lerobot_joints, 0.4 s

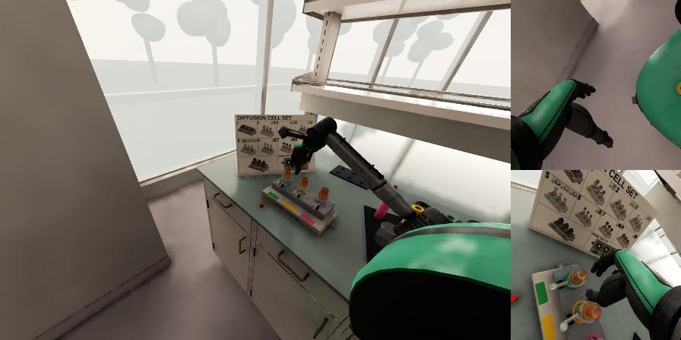R joints 22 61 4 101 40 -86 40, 509 -498 995, 3 2 -100, 82 -57 1, 35, tips 14 22 124, 24 72 126, 7 72 125, -10 40 66, -22 39 59. L joints -25 9 0 60 3 0 -4, 131 312 419, -13 16 -98, -99 7 14, 96, tips 15 12 123, 21 -106 124, 4 -106 125, -13 -107 122, -28 -104 102. Torso joints 269. Base. Head -32 28. Camera 122 -49 1343, 70 -47 -54, -53 -85 5
{"right_j1.pos": 22.3, "right_j2.pos": 60.6, "right_j3.pos": 3.6, "right_j4.pos": 101.5, "right_j5.pos": 40.4, "right_j6.pos": -85.7, "right_j7.pos": 40.2, "right_grip.pos": 37, "right_thumb_x.pos": 14.5, "right_thumb_y.pos": 21.9, "right_thumb_z.pos": 124.3, "right_index_x.pos": 23.6, "right_index_y.pos": 72.3, "right_index_z.pos": 125.8, "right_middle_x.pos": 6.6, "right_middle_y.pos": 71.9, "right_middle_z.pos": 125.4, "right_ring_x.pos": -9.8, "right_ring_y.pos": 40.3, "right_ring_z.pos": 66.1, "right_little_x.pos": -21.6, "right_little_y.pos": 39.3, "right_little_z.pos": 59.3, "left_j1.pos": -24.6, "left_j2.pos": 9.5, "left_j3.pos": 0.4, "left_j4.pos": 59.6, "left_j5.pos": 3.4, "left_j6.pos": -0.2, "left_j7.pos": -4.1, "left_grip.pos": 100, "left_thumb_x.pos": 15.1, "left_thumb_y.pos": 12.0, "left_thumb_z.pos": 123.1, "left_index_x.pos": 21.1, "left_index_y.pos": -105.7, "left_index_z.pos": 124.2, "left_middle_x.pos": 4.0, "left_middle_y.pos": -106.2, "left_middle_z.pos": 125.3, "left_ring_x.pos": -12.5, "left_ring_y.pos": -106.9, "left_ring_z.pos": 121.5, "left_little_x.pos": -28.1, "left_little_y.pos": -104.4, "left_little_z.pos": 102.2, "t1.pos": 268.6, "forward.pos": 0.0, "left.pos": 0.0, "turn_left.pos": 0.0, "pan.pos": -32.0, "tilt.pos": 28.1}

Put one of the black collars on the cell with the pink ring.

{"right_j1.pos": 22.4, "right_j2.pos": 60.6, "right_j3.pos": 3.6, "right_j4.pos": 101.5, "right_j5.pos": 40.3, "right_j6.pos": -85.8, "right_j7.pos": 40.3, "right_grip.pos": 36, "right_thumb_x.pos": 14.6, "right_thumb_y.pos": 21.8, "right_thumb_z.pos": 124.3, "right_index_x.pos": 23.6, "right_index_y.pos": 72.3, "right_index_z.pos": 125.8, "right_middle_x.pos": 6.7, "right_middle_y.pos": 71.8, "right_middle_z.pos": 125.4, "right_ring_x.pos": -9.9, "right_ring_y.pos": 39.7, "right_ring_z.pos": 65.8, "right_little_x.pos": -21.4, "right_little_y.pos": 39.3, "right_little_z.pos": 59.3, "left_j1.pos": -24.6, "left_j2.pos": 9.5, "left_j3.pos": 0.3, "left_j4.pos": 59.5, "left_j5.pos": 3.5, "left_j6.pos": -0.2, "left_j7.pos": -4.0, "left_grip.pos": 100, "left_thumb_x.pos": 15.0, "left_thumb_y.pos": 12.0, "left_thumb_z.pos": 123.1, "left_index_x.pos": 21.1, "left_index_y.pos": -105.7, "left_index_z.pos": 124.2, "left_middle_x.pos": 4.0, "left_middle_y.pos": -106.2, "left_middle_z.pos": 125.3, "left_ring_x.pos": -12.6, "left_ring_y.pos": -106.9, "left_ring_z.pos": 121.5, "left_little_x.pos": -28.2, "left_little_y.pos": -104.4, "left_little_z.pos": 102.2, "t1.pos": 268.6, "forward.pos": 0.0, "left.pos": 0.6, "turn_left.pos": -0.7, "pan.pos": -32.0, "tilt.pos": 28.1}
